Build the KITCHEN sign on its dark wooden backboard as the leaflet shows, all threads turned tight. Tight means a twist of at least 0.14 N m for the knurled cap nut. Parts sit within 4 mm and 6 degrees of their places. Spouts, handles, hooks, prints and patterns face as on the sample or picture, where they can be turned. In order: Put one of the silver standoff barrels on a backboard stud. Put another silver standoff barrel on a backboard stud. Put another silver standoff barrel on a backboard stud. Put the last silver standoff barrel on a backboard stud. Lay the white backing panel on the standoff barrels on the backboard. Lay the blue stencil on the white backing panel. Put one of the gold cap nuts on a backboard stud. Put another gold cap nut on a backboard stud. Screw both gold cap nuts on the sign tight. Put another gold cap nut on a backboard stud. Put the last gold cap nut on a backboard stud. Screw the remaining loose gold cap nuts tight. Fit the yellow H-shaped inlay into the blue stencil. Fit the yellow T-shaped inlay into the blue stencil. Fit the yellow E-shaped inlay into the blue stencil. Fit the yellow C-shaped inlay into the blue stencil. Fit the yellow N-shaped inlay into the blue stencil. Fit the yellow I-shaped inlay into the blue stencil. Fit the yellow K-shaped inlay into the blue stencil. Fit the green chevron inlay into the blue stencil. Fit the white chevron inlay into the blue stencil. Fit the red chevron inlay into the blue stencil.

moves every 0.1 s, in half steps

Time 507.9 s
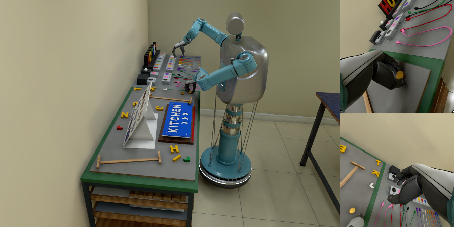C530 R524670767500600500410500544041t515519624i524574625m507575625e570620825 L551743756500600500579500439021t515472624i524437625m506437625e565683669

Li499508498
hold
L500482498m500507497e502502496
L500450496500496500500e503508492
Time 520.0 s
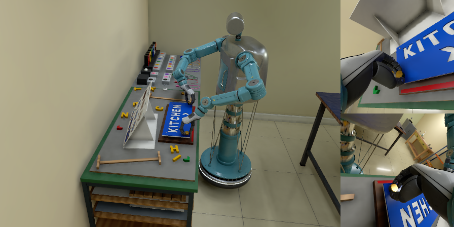C530 R542730684502600498560497420020t514530624i524565625m506563624e547668767 L531730588497600499598503521020t516469624i524435625m506434625e619651576

R502500500498560500500m500496499 L500498498502558500500t501487496i499508498m500507497
R502500498500556500500e496482543 L500498498500554500500
R502500498500554500500 L500498500500552502500
R504500498500552500500 L500500500500550502500
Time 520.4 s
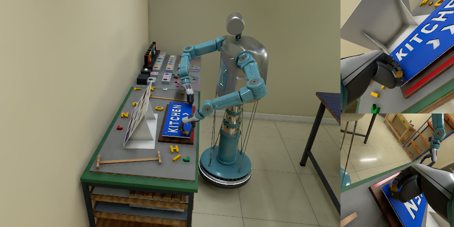C530 R543730684500600498523497403020t514529624i523565625m506563624e546666776 L531730587497600500598503483020t516470624i524436625m507435625e620650575

R504500498498550500500e506512526 L498500500500550500500
R504500498500554500500e516536525 L498500500500554500500
R504500498500564500500 L500498500500564500500
R504500498500574500500 L500498500500572500500e463524510
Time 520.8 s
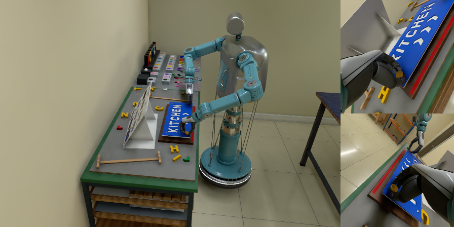C530 R543730685499600498481497402020t513529624i523565625m506563624e549670781 L531730587498600501583503444020t516470624i524436625m507435624e616653576

R502502496500584500500 L498498500500582500500
R502500496500596500500 L498498502500592500500
R502500496500604500500 L498500502502598500500e407536537
R502500496498606502500t505514496 L498500502502602500500
